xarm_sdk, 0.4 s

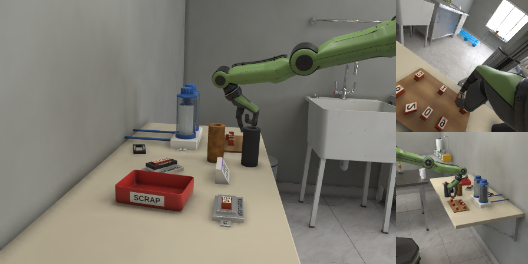R 458 -511 75, 0 -6 -100, -97 23 -1, 5, tips 15 34 124, 15 63 125, 7 44 67, -10 41 59. Base. Camera 928 683 376, -22 -94 -24, -97 22 4
arm.set_servo_cartesian([458.0, -511.1, 75.4, -179.2, -3.3, -103.5])
arm.set_gripper_position(44)
arm.move_thumb(15.2, 33.6, 123.9)
arm.move_index(15.2, 63.1, 124.9)
arm.move_middle(6.8, 44.1, 67.1)
arm.move_ring(-10.2, 41.2, 59.1)
base.move(0.0, 0.0, 0.0)

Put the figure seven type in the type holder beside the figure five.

arm.set_servo_cartesian([539.5, -498.0, 111.6, -166.0, 0.7, -74.1])
arm.set_gripper_position(0)
arm.move_thumb(16.9, 48.9, 119.1)
arm.move_index(18.3, 48.3, 120.0)
arm.move_middle(6.8, 44.1, 63.9)
arm.move_ring(-10.2, 42.2, 56.4)
